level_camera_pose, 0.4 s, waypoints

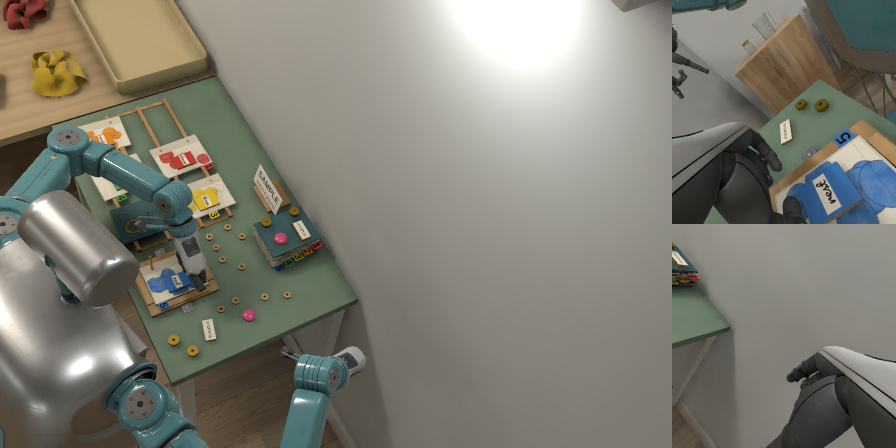R 197 1490 629, 0 100 0, 77 0 64, 72, tips 15 -12 123, 16 106 124, 6 44 74. L -151 1622 917, -2 100 0, -58 -1 82, 21, tips 17 -22 106, 17 -72 107, 6 -44 73. Base. Camera 1665, 10 82 56, 99 -12 0
R549873407500600500577500564072t500500500i500500500m500500500 L462905479498600500442499582021t500500500i500500500m500500500 B500500500

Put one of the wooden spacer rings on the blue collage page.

R549873407500600500577500564071 L488905478499600500415499553015t500497500i500505501m500500501 B500501500
